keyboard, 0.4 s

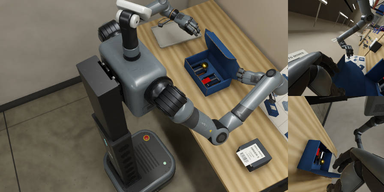R 473 1189 867, 14 64 76, -98 0 18, 40, tips 17 18 123, 26 75 125, 6 75 124, -15 76 121. L 229 1169 1165, 67 68 -28, -41 66 63, 40, tips 17 -18 124, 26 -75 125, 6 -75 124, -13 -40 67. Base. Camera 2219, -4 84 54, 100 5 0

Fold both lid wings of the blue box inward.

L> a6 f4 w7 i15 e4 j5
